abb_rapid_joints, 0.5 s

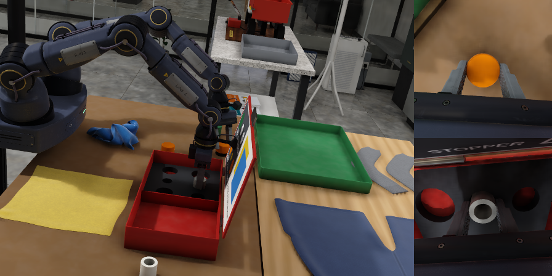R joints -7 67 -15 63 -7 51 5, 614 -183 860, 0 0 -100, 2 -100 0, 36. L joints 7 70 14 58 -25 42 -39, 674 121 857, 21 -26 -94, -77 -64 0, 47. Torso joints 588. Base. Camera 629 -1510 1573, -1 92 -39, 99 7 13
T_ROB_R: MoveAbsJ [-7.5,66.5,-15.4,63.3,-7.3,51.5,4.6], vmax, fine, tool0;
T_ROB_R: g_MoveTo 36.3;
T_ROB_L: MoveAbsJ [6.7,70.2,13.6,58.2,-24.9,41.7,-39.0], vmax, fine, tool0;
T_ROB_L: g_MoveTo 46.6;
Set_torso [587.5];
Set_base [0.0,0.0,0.0];

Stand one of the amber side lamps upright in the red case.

T_ROB_R: MoveAbsJ [-7.6,66.6,-15.5,63.4,-7.2,51.4,5.1], vmax, fine, tool0;
T_ROB_R: g_MoveTo 51.3;
T_ROB_L: MoveAbsJ [6.4,68.6,13.8,58.7,-24.6,42.8,-38.8], vmax, fine, tool0;
T_ROB_L: g_MoveTo 37.0;
Set_base [0.1,0.1,0.0];
